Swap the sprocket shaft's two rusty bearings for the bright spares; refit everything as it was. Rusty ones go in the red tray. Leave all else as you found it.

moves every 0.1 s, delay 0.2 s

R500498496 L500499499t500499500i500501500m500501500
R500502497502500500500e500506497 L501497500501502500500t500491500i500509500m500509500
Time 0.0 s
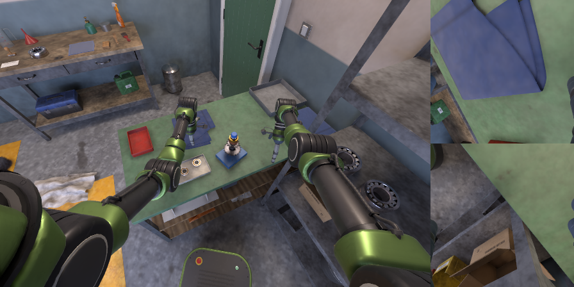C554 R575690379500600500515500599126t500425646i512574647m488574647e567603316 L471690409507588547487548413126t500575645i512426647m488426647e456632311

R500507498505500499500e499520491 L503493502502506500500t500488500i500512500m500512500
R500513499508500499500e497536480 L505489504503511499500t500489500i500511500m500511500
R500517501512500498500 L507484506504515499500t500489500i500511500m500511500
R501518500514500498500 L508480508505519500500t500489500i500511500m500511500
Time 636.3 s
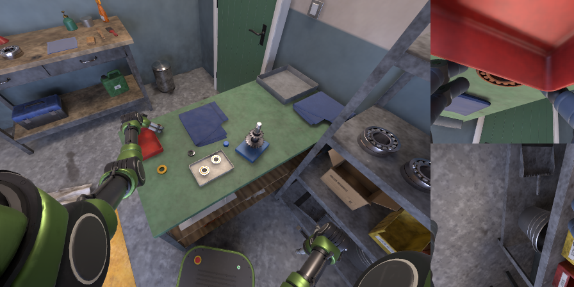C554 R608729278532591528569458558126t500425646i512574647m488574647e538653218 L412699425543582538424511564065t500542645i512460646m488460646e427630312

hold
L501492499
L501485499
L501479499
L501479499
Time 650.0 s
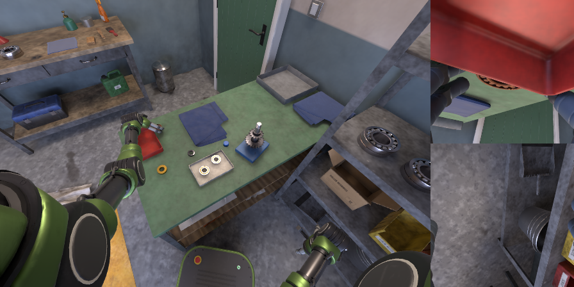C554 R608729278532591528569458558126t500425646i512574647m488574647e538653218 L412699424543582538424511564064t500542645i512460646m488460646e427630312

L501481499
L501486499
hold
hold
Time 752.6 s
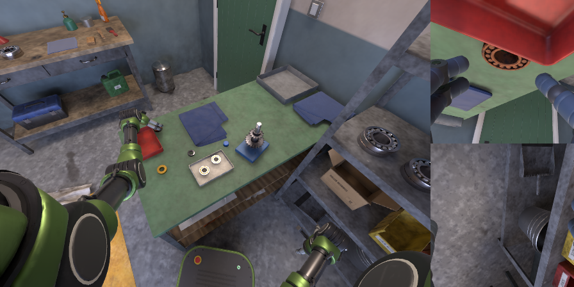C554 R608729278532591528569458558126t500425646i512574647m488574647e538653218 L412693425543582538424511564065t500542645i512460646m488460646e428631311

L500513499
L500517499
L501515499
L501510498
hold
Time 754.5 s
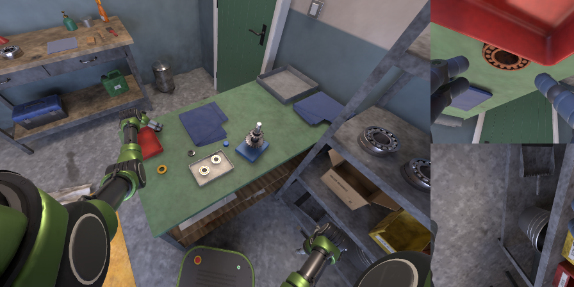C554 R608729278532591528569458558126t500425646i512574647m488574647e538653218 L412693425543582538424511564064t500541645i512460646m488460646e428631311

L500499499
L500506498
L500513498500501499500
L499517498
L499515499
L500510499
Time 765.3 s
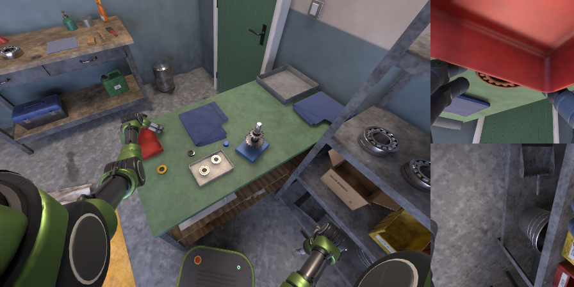C554 R608729278532591528569458558126t500425646i512574647m488574647e538653218 L412699425543582538424510564064t500542645i512460646m488460646e427630312

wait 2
L501493499
L500487499
L500482499
L500482498
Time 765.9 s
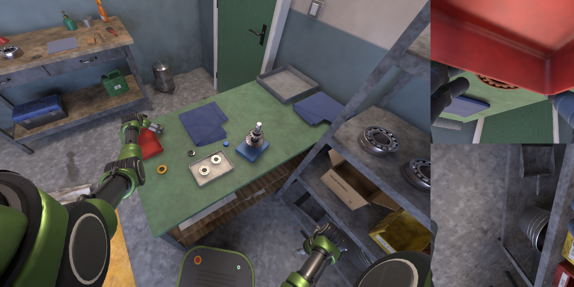C554 R608729278532591528569458558126t500425646i512574647m488574647e538653218 L412698425543582538424510564065t500542645i512460646m488460646e427630312

L501486498
hold
hold
hold
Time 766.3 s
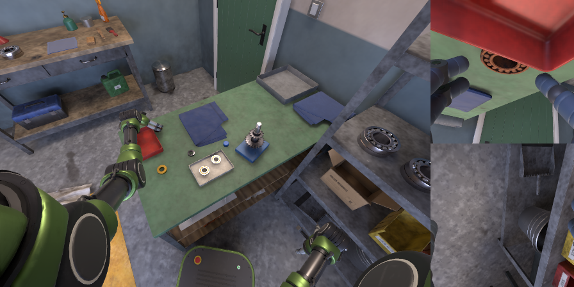C554 R608729278532591528569458558126t500425646i512574647m488574647e538653218 L412693424543582538424510564065t500542645i512460646m488460646e427631311

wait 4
L500498500
hold
hold
hold
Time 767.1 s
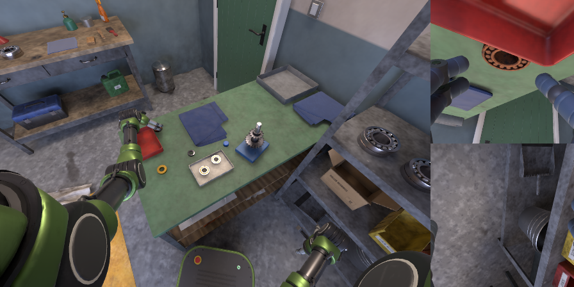C554 R608729278532591528569458558126t500425646i512574647m488574647e538653218 L412693425543582538424510564065t500542645i512460646m488460646e427631311

L501506498
L501513498
L501517498
L500515499
L500510499
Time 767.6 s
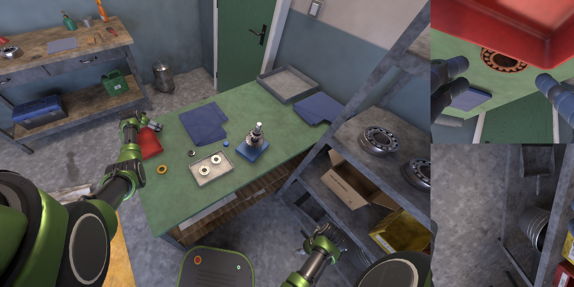C554 R608729278532591528569458558126t500425646i512574647m488574647e538653218 L412696425543582538424511564065t500542645i512460646m488460646e427630311

hold
hold
L501499499500500500500
hold
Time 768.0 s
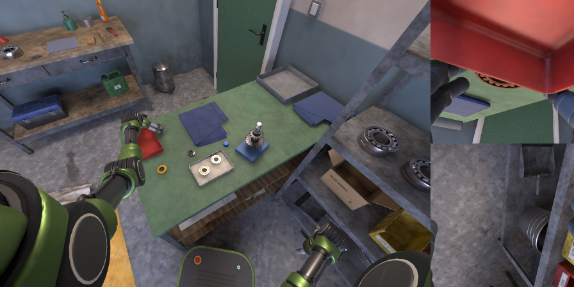C554 R608729278532591528569458558126t500425646i512574647m488574647e538653218 L412699425543582538424511564065t500542645i512460646m488460646e427630312

hold
L500492499
L500486499
L500481499
L501482498
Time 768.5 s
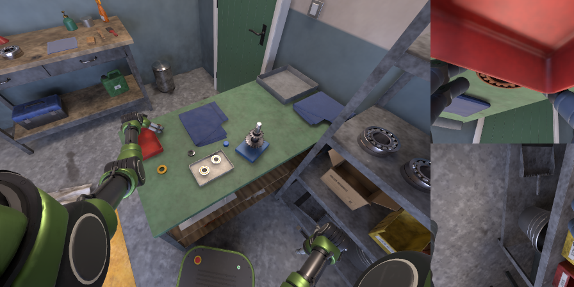C554 R608729278532591528569458558126t500425646i512574647m488574647e538653217 L412697425543582538424511564065t500542645i512460646m488460646e427630312

L501487498
hold
hold
hold
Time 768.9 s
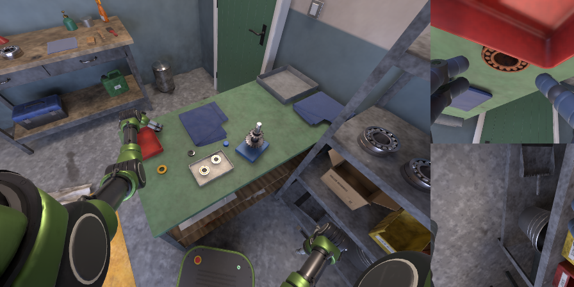C554 R608729278532591528569458558126t500425646i512574647m488574647e538653218 L412693424543582538424511564065t500542645i512460646m488460646e427631311

L501506500
L501513500
L502517500
L501515499
L501510499
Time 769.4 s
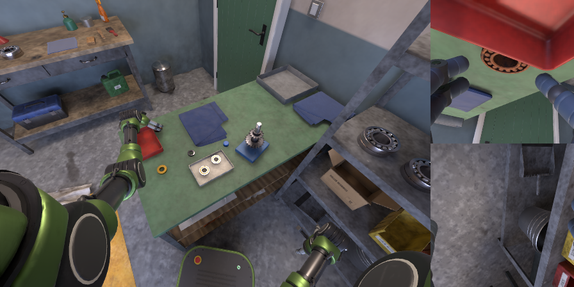C554 R608729278532591528569458558126t500425646i512574647m488574647e538653218 L412696425543582538424511564065t500542645i512460646m488460646e427630312

hold
hold
hold
hold
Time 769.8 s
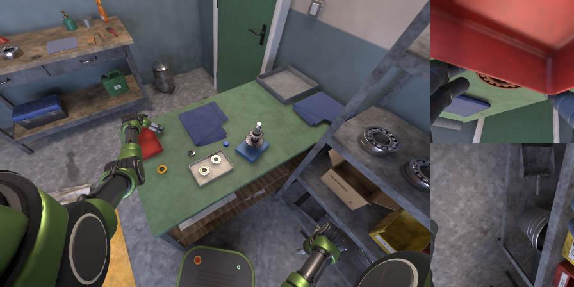C554 R608729278532591528569458558126t500425646i512574647m488574647e538653218 L413699425543582538424511564065t500542645i512460646m488460646e427629313

L500492499
L500486499
L500481499
L501482498
L501487498
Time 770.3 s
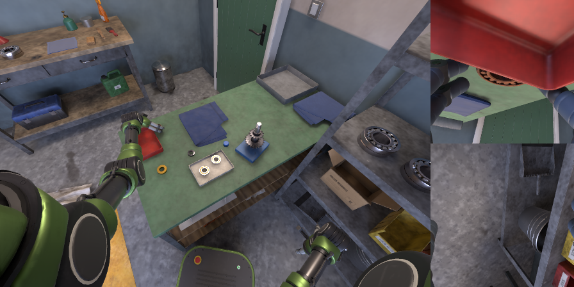C554 R608729278532591528569458558126t500425646i512574647m488574647e538653217 L413697425543582538424511564065t500542645i512460646m488460646e427630312

hold
hold
hold
L500506500
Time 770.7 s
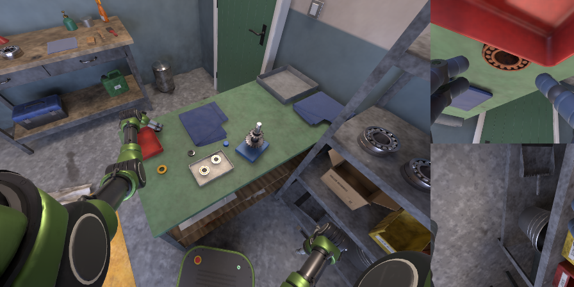C554 R608729278532591528569458558126t500425646i512574647m488574647e538653218 L413693425543582538424511564065t500542645i512460646m488460646e428631311

L500513500
L501516499
L501515499
L501510498
